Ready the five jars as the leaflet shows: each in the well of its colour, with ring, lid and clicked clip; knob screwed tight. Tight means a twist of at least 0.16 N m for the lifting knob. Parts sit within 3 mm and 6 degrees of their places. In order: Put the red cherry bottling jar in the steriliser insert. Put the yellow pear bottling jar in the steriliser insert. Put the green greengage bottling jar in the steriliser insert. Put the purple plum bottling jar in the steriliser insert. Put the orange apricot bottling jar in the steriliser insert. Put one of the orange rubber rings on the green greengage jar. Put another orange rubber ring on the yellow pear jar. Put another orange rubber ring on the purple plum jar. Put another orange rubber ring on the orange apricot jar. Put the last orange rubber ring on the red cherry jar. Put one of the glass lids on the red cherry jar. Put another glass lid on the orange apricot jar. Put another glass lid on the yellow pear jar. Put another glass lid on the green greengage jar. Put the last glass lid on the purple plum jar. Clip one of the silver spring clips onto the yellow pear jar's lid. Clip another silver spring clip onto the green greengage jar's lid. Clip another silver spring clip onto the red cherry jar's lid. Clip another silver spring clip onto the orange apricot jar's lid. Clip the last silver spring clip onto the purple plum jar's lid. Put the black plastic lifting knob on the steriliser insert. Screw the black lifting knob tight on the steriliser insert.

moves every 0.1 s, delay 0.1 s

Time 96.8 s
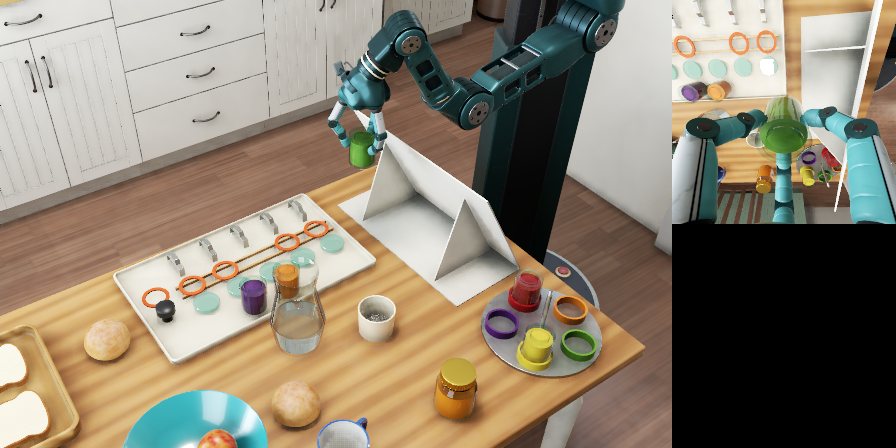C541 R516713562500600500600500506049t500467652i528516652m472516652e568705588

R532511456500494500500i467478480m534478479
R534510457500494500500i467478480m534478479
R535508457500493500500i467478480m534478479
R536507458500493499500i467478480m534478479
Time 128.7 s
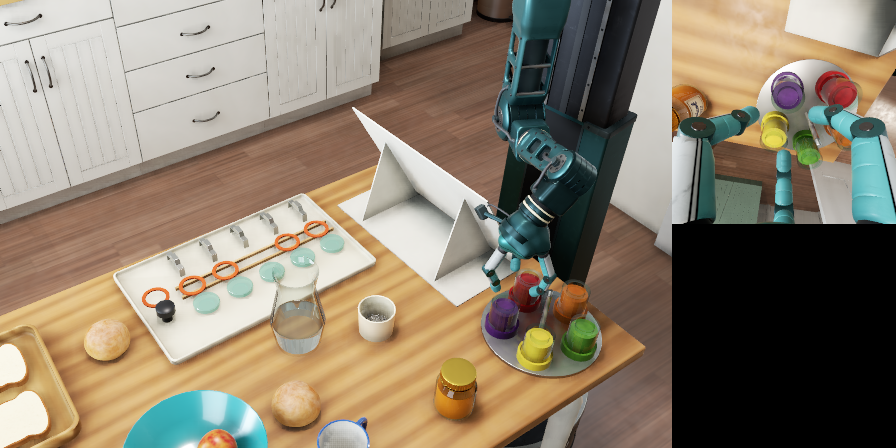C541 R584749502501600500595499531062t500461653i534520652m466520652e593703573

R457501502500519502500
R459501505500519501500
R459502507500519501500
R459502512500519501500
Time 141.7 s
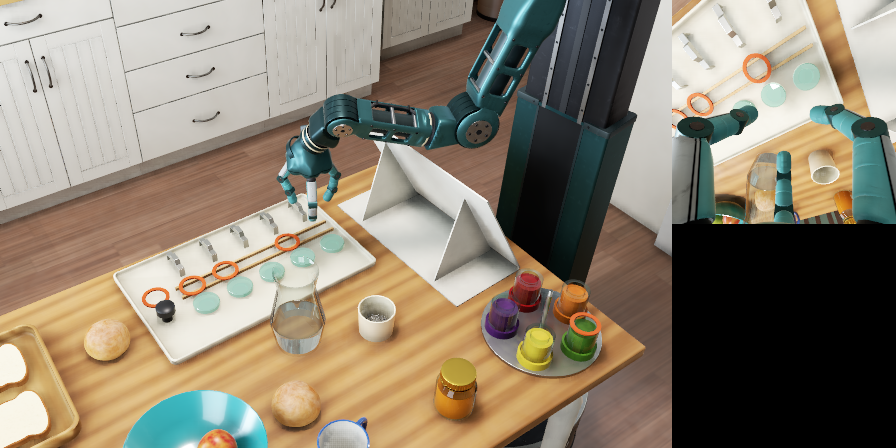C541 R485747559501600500591499458065t500459652i535520652m464521652e567699563

R470499524500507501500
R479499517501505501500
R489500508
R497500502
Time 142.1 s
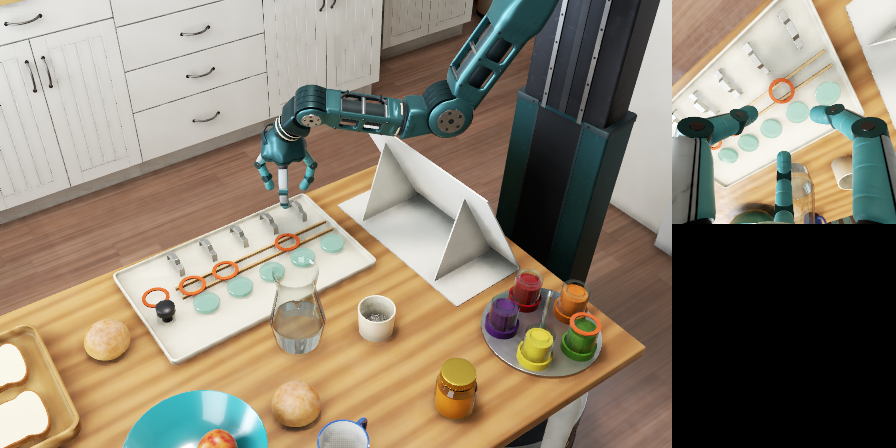C541 R474746568500600500586500450065t500459652i535520652m464521652e555694565

R501500500500500500500
hold
hold
R500505500e501505500
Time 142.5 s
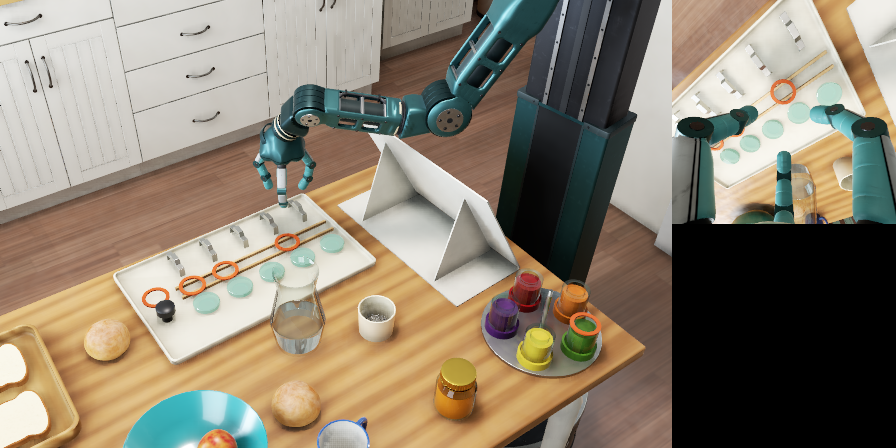C541 R473746568500600500586500449065t500459652i535520652m464521652e554694565

R500513500e501512500
R500518500e500518500
R500517499e500518500
R500510499e500512500
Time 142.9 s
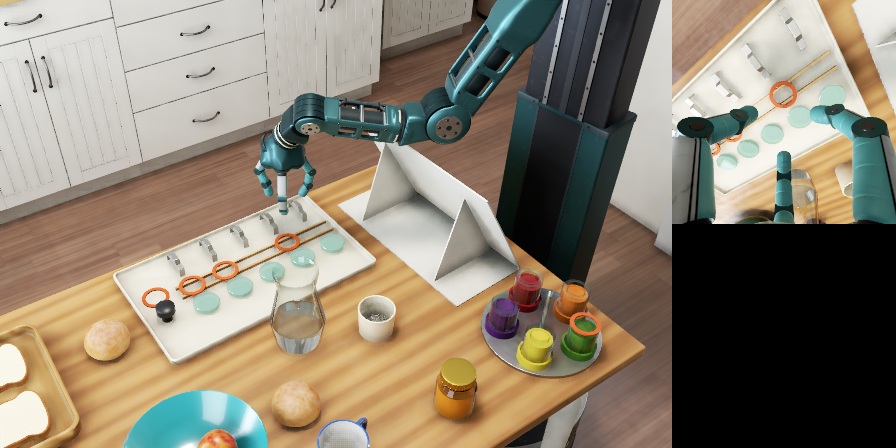C541 R473752568500600500586500449065t500459652i535520652m464521652e554698565

R500503500
hold
hold
hold
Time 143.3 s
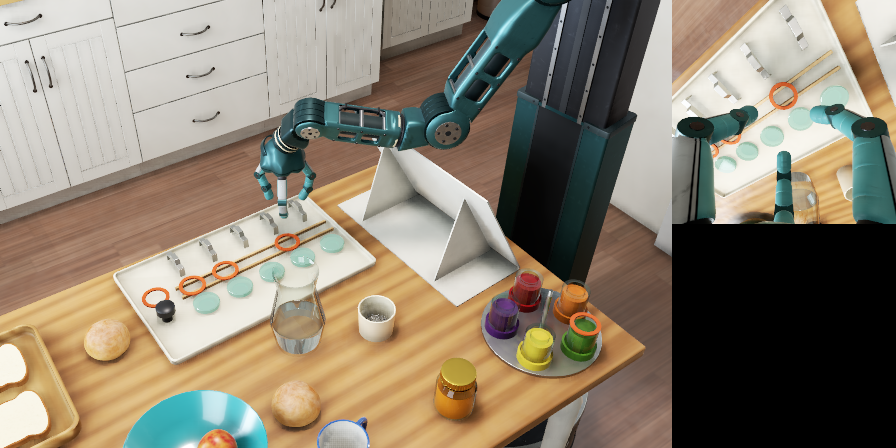C541 R473754568500600500586500449065t500459652i535520652m464521652e554701565

R500502500
R500511500
R500521500
R500534500
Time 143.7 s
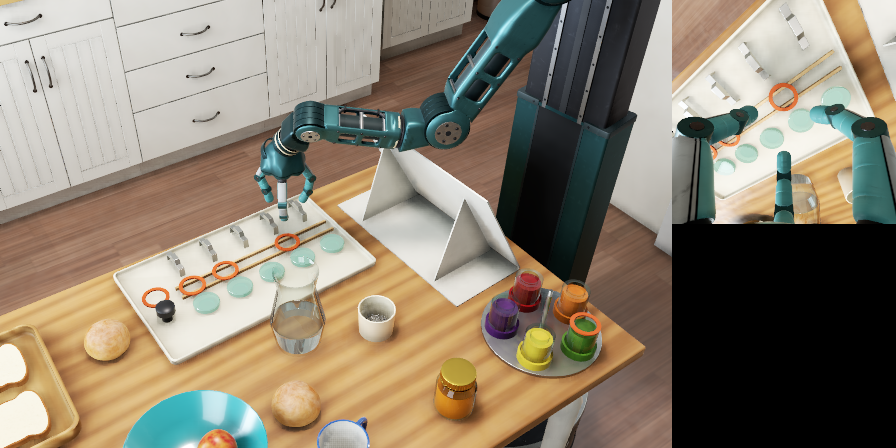C541 R473757568500600500586500449065t500459652i535520652m464521652e554701565

R499542500
R499545500
R499542500
R500534499
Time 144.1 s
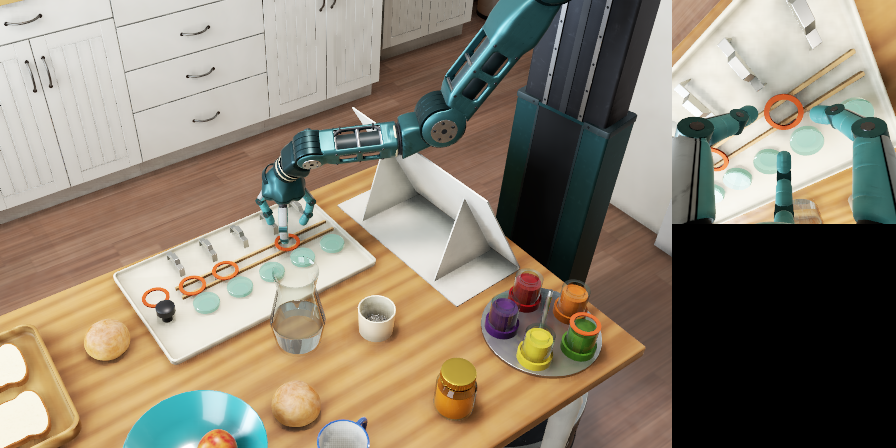C541 R473774568501600500586499449065t500459652i535520652m464521652e552700565

R500523499
R500512500
hold
hold
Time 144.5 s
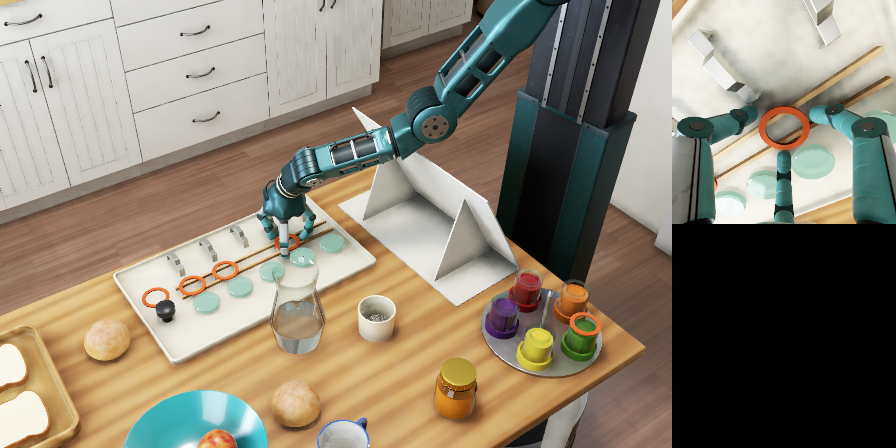C541 R473783568500600500586500449065t500459652i535520652m464521652e547697564

hold
R501501500t500503500i498499500m502499500
R500501500t500505500i496498500m504498500
Rt500505500
Rt500504500i496498500m504498500
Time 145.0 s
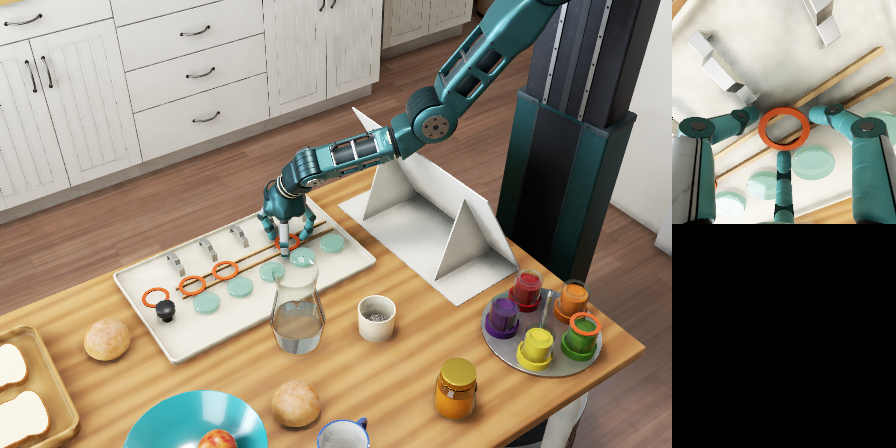C541 R473783568500600500586500449062t500461652i534520652m466520652e547697564

Rt500506499i494496499m506496499
R500499500t500514496i483490495m516491495
R500488500t500519493i477487491m522487491
R500475499t500514496i483490494m517490494
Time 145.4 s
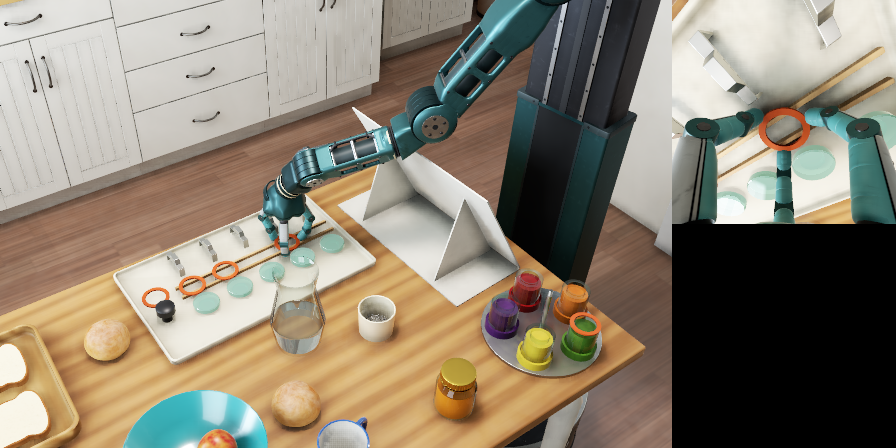C541 R473783568500600500586500449053t500466652i530518652m469518652e547697564

R501461497500498500500t500509497i488493496m512493496
R503452495500495500500t500506499i492495498m508495498
R506448493500492500500t500504499i495497499m505497499
R509448491500490499500t500503499i496498499m504498499
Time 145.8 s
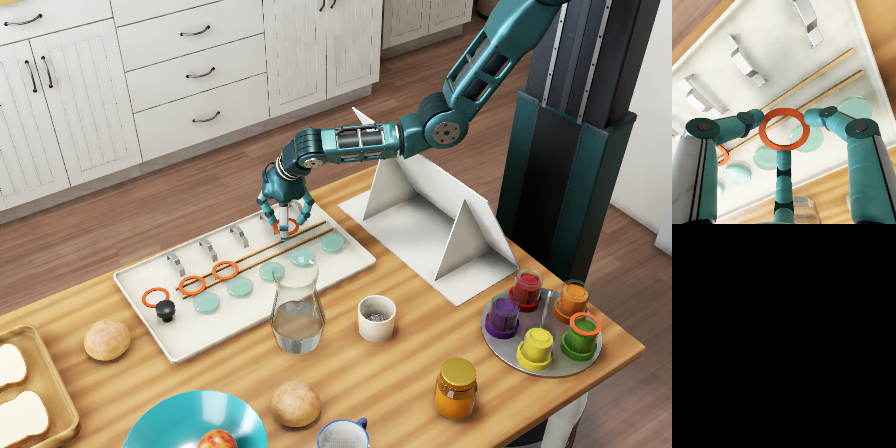C541 R473768567499600500588501452051t500466652i530517652m470517652e554701565

R516450489500488499500t500502499i498499499m502499499
R523454487500486499500t500501499i499499499m501499499
R532462484499485499500i498499499
R539471481499485499500t500505499i494497498m506497499
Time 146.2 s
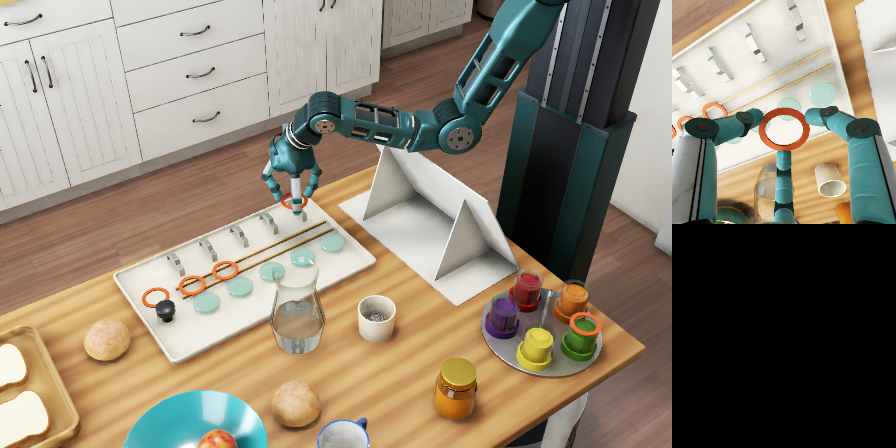C541 R480747563499600500595501468054t500465652i530518652m469518652e561704565

R544483476500485499500t500509498i490494497m510494497
R545494471500485499500t500512497i485492495m515491495
R545503467500485499500t500511497i486492496m513492496
R543508466500486499500t500509498i489494497m511494497
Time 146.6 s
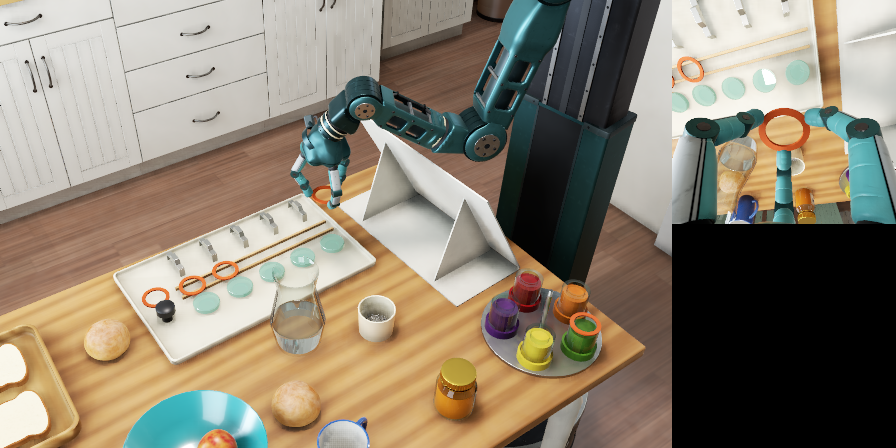C541 R498738553499600500599501489051t500467652i530517652m470517652e574708564

R542510467500486499500t500507498i491495497m509495497
R542511467499486499500t500505499i493496498m507496498
R542512466499486499500t500504499i495497499m505497499
R542512466499486499500t500503499i496498499m504498499
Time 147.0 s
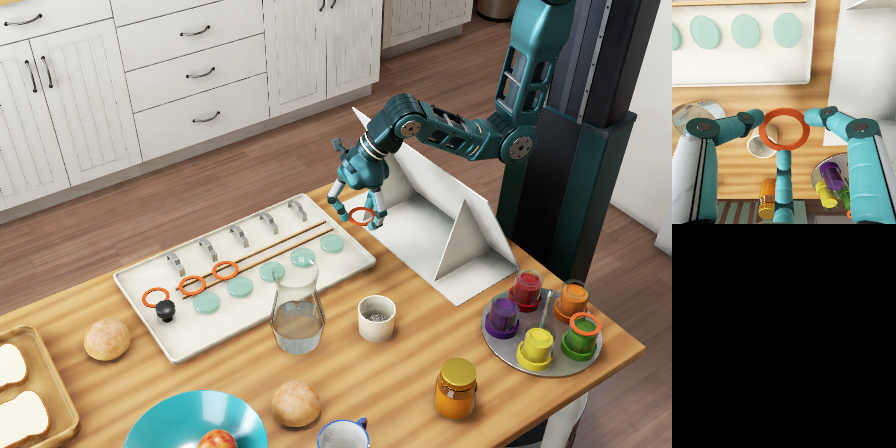C541 R516742540499600501599501510052t500466652i530517652m470517652e589711567

R542512467499486499500t500502499i497498499m503498499
R542512467499486500500i498499499m502499499
R542512467500486500500i497498499m503498499
R542511467500485499500t500505499i494497498m506496498
